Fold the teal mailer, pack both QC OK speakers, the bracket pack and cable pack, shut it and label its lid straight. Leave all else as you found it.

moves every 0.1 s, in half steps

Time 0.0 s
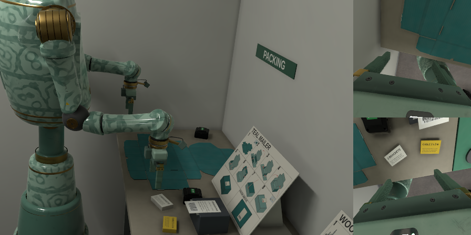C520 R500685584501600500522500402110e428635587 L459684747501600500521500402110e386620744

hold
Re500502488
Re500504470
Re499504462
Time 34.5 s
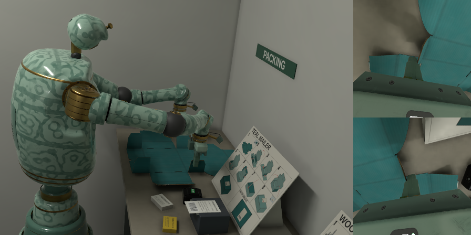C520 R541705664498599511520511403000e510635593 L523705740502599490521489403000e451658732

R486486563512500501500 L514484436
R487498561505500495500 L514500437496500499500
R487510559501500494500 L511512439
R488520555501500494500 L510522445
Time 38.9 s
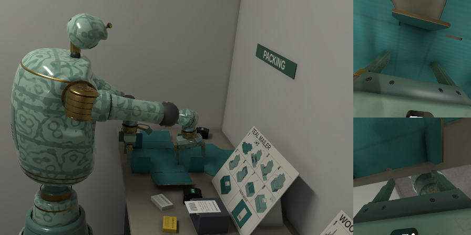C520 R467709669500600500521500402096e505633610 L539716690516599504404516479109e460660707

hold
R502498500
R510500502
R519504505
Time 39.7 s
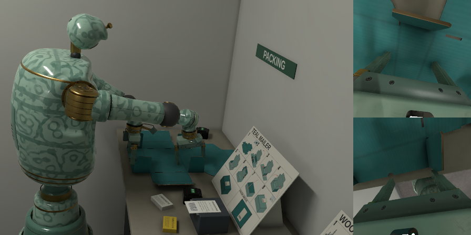C520 R472708670499600500521500402096e506632609 L539716690516599503403516479109e460660707

R524470504
R532466506500498498500
R543464509500492498500
R553464509500486498500
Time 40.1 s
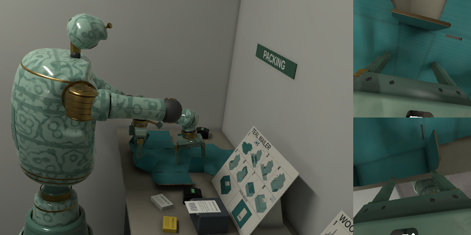C520 R477702671499600500522501402096e507628607 L539716690516599503403516480109e460660707

R560474509500476498500
R562486509500468498500
R560502507500466498500
R554512506500466498500
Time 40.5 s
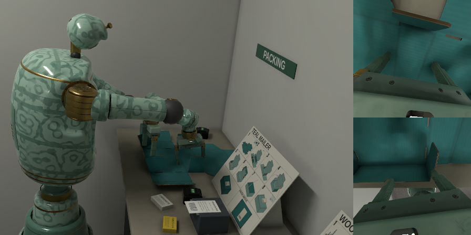C520 R490699673499600500543500410096e508627604 L539716690516599503403516480109e460660707

R547520504500470498500
R538524505502476499500
R522520503502486499500
R511522499
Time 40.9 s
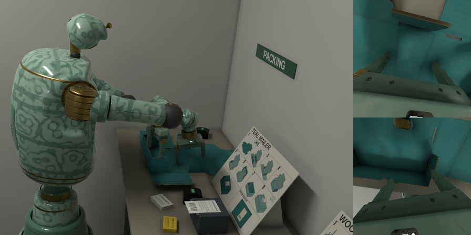C520 R496700674498600502556503417096e508631602 L538716690516599504404517480109e460660707

R505522497
hold
hold
L493490527
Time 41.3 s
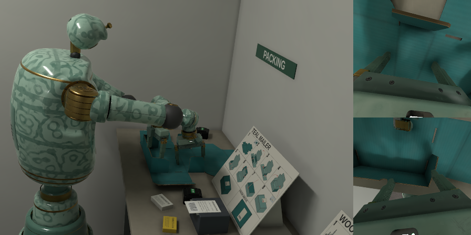C520 R496701674498600503556504417096e508631602 L538716690516599503403516480109e460660707

L486468556
L480470588
L478486602
L479498608
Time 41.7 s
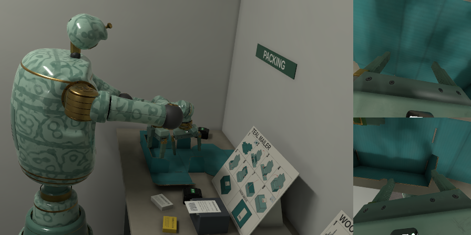C520 R496701674498600503556504417096e508631602 L534712709517598504404518479110e454663720

L478500610
L476500610
L477500599
L474502561
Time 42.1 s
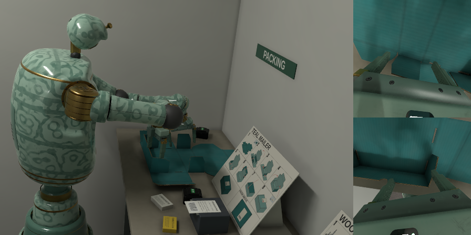C520 R496701674498600503556504417096e508631602 L528711731517598504404518479110e447662732

L473500518
L478490497
L481480495500500502500
L477472494499500504500
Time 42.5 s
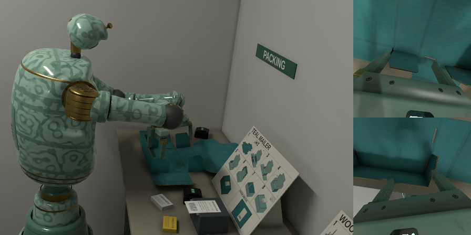C520 R496701674498600503556504417096e508631602 L524708731517598504404518479110e443664736

L473466493498500508489
L469460492497500514500
L465462493496500517489
L463466493495500519500
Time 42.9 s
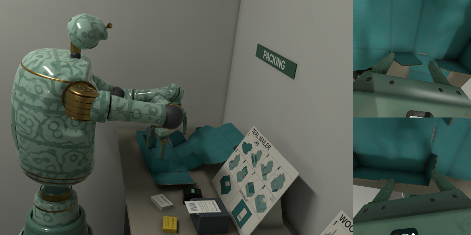C520 R496701674498600503557503418096e508631602 L516700729508600502403508479089e442661739

L459476490495500519489
L459488490497500514500
L459502492
L459510492
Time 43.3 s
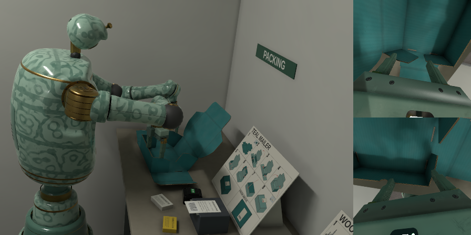C520 R496701674498600503557503418096e508631602 L508697727502600500402502479079e439660743

L459518492
L463522493
L468526494
L484528496
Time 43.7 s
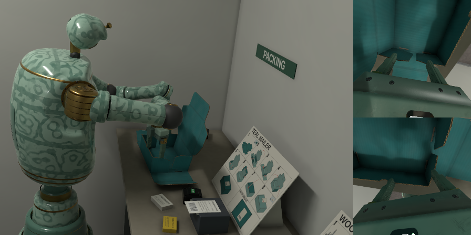C520 R496701674498600503557503418096e508631602 L500699725502600500402502479078e432661747

L497528497
L502526500
L504526501
hold
hold
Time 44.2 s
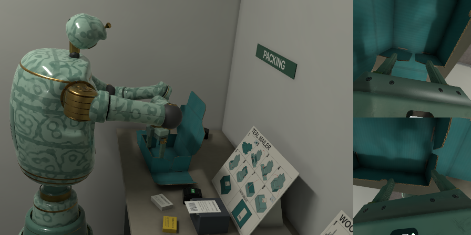C520 R496701674499600503557503418097e508631602 L500700725503600501402503479077e431662747

L498524501
L489524501
L487524501496494507500
R506516493494502499460 L491520502498490508500
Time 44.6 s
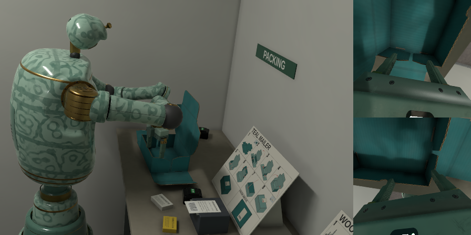C520 R496701674499600503557503418097e508631602 L498701725502600500403502476078e430662748

R518490478494506499460 L497518503499492506500
R539464454497510497460 L499516504499496506495
R555462438502514499460
R566482426504516501460e516494413 L502514500499498504493
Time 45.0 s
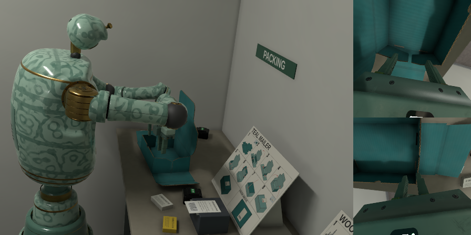C520 R505695664499600503550503414013e511627593 L497701725500600500403500474068e430662748

R572496421503518503477
R571502417503518503500 L504512501498500500497
R563512415503516503500
R553526412503516503500
